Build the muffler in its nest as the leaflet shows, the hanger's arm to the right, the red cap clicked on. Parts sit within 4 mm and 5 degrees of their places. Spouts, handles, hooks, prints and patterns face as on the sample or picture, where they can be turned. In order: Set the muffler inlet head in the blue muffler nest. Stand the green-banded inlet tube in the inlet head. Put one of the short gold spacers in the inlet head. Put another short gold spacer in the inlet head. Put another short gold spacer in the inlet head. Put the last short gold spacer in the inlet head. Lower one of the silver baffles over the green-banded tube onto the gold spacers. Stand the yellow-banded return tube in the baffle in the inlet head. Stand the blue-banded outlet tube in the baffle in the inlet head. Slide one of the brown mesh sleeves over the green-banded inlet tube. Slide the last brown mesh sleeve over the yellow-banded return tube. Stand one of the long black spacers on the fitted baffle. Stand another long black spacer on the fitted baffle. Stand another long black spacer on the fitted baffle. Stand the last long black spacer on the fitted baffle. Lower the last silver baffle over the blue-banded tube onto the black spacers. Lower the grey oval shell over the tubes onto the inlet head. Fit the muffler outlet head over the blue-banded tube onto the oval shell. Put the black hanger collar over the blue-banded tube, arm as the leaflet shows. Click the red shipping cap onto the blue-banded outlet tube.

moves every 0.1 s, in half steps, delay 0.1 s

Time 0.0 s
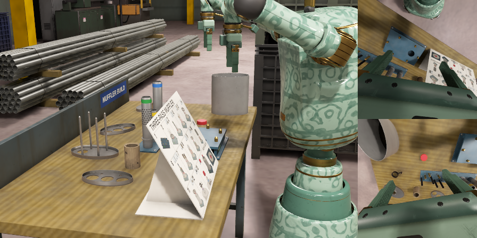C516 R528568761500600501506501400110e591535790 L545574653500600500505499400110e548513581

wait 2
L496500502502500501500
L491500506505498503500
R501498498 L486502510508496505500
L481502514512496508500e500502496
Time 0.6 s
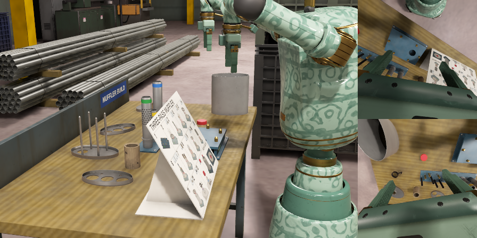C516 R528568761500600500506500400110e591535790 L543574654499600502506502400110e548514580

L474500519516496508500e502500489
L467500522520496510500e502502489
L461498525522494514500e499510487
L455496530525494516500e498512485
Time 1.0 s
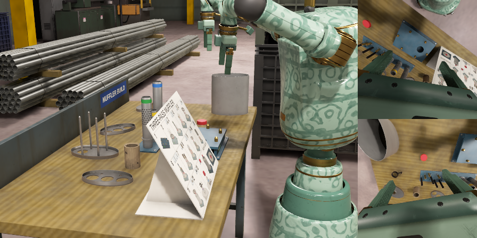C516 R528568761500600500506500400110e591535790 L537575658492599514509514401110e548515579

L448490533529496518500e498512485
R502500501 L442486534532498520500e499512483
L437480536534500524500e500514478
L432474535537502528500e501516477
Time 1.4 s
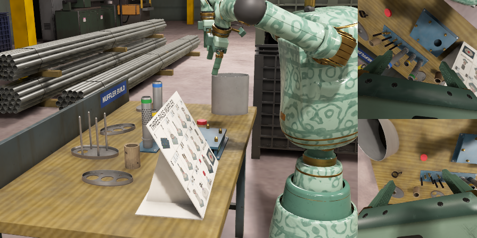C516 R528568761500600500506500400110e591535790 L526573665479592534508536407110e547517575

L431466534539504532500e502516475
L432456532539508535500e502518471
L437448528540512538500e503516473
L443442525539516539500e503520469
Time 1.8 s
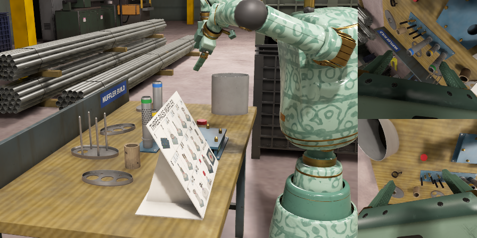C516 R528568761500600500506500400110e591536790 L511565673462572558493560421110e547521571

L452436519537520543500e502524471
L463432514535524549500e505520470
L479430508533528552500e507518467
L497432501529532554500e510528466
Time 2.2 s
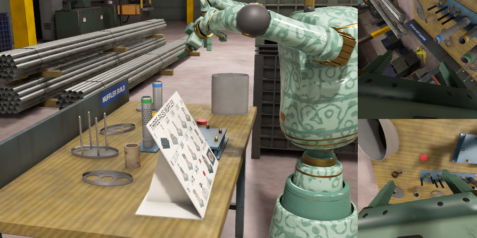C516 R528568761500600500506500400110e591535790 L501552677455539580460571442110e548524565

L513438491524536556500e510528462
L529444485518540561500
L542448475512542567500
Re500498500 L553448462504542576500e523510457
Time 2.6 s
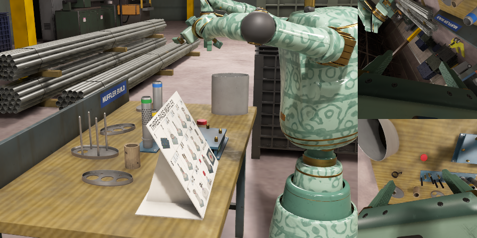C516 R528568761500600500506500400110e591536790 L505539675469509595421552469110e551529557

L560448451497538586500e529506455
L566458442491536592500e535502453
L564472437486534596500e537502453
Re497504501 L560492432480532594500e539502454
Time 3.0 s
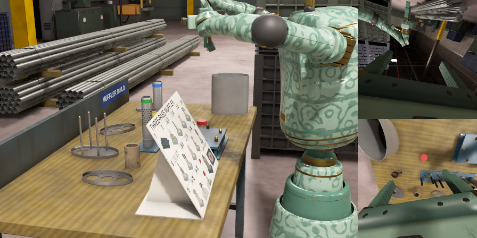C516 R528568761500600500506500400110e591535790 L517530664494501600400492494110e557530548

L552510426472528591500e542500453
L542526420467526588500e541500458
L528542411460524584500e543504459
L514548404457522579500e546500461
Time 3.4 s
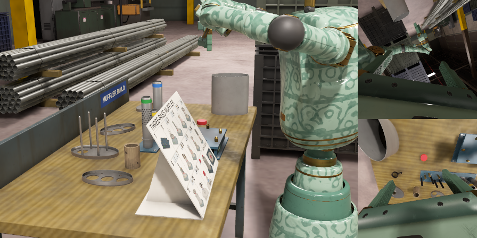C516 R528568761500600500506500400110e591536790 L527533648507523597427435521110e565531538

L502554397452518571500e544504464
L491552392449514565500e545504467
L481548386447508556500e542504472
L474542377446504551500e544508471
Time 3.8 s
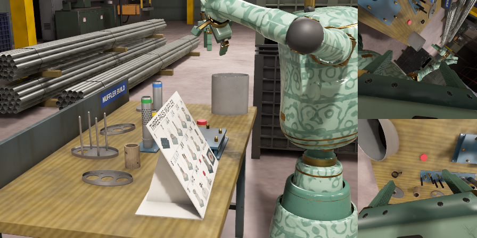C516 R528568761500600500506500400110e591536790 L527545626498557582470421554110e575532530

L473534371445500545500e546508473
L476524371446496539500e543506478
L479516370449492531500e541504481
L482508372451488525500e540504483
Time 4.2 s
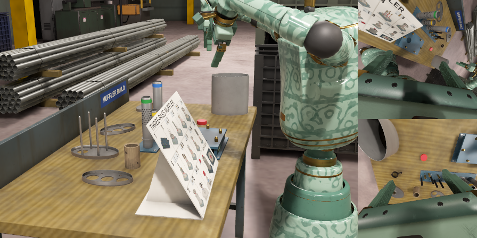C516 R528568761500600500506500400110e591536790 L521552598476580555492442581110e585534524

L487500375453486522500e536506485
L495496378458484518500e535510487
L500492386463482514500e532512487
L506488394465480511500
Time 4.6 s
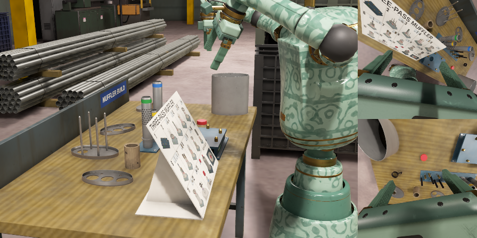C516 R528568761500600500506500400110e591536790 L519552572459588524489469594110e593536521

L509486404469480508500
L515486414474482507500
L517486425477484507500
L517486433481484504500
